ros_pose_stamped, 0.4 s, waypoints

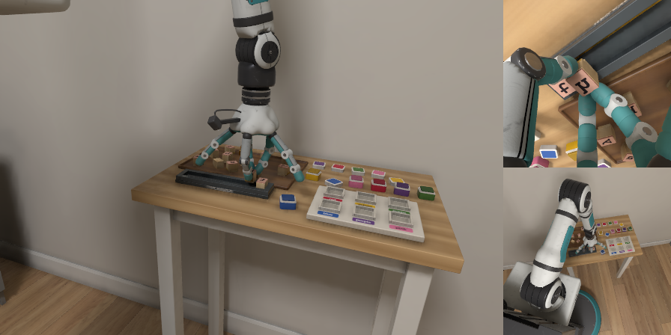R 523 -48 52, 1 1 -100, 89 46 1, 18, tips 0 -27 147, 112 -36 129, 6 10 147, -7 10 147, -112 -36 129. Base. Camera 18 -550 328, 66 66 -36, 72 -69 4
pose: {position: {x: 0.5227, y: -0.0479, z: 0.0524}, orientation: {x: 0.519, y: 0.855, z: 0.006, w: 0.003}}
gripper: {position: 0.0183}
thumb: {thumb_x: 0.0000, thumb_y: -0.0275, thumb_z: 0.1475}
index: {index_x: 0.1119, index_y: -0.0365, index_z: 0.1291}
middle: {middle_x: 0.0060, middle_y: 0.0096, middle_z: 0.1467}
ring: {ring_x: -0.0072, ring_y: 0.0103, ring_z: 0.1469}
little: {little_x: -0.1119, little_y: -0.0365, little_z: 0.1291}
base: {forward: 0.0000, left: 0.0000, turn_left: 0.000}

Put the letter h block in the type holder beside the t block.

pose: {position: {x: 0.5242, y: -0.0521, z: 0.0444}, orientation: {x: 0.537, y: 0.843, z: 0.009, w: 0.002}}
gripper: {position: 0.0032}
thumb: {thumb_x: 0.0000, thumb_y: -0.0166, thumb_z: 0.1431}
index: {index_x: 0.1115, index_y: -0.0360, index_z: 0.1296}
middle: {middle_x: 0.0027, middle_y: 0.0026, middle_z: 0.1426}
ring: {ring_x: -0.0033, ring_y: 0.0046, ring_z: 0.1431}
little: {little_x: -0.1115, little_y: -0.0360, little_z: 0.1296}
base: {forward: 0.0001, left: 0.0001, turn_left: 0.000}
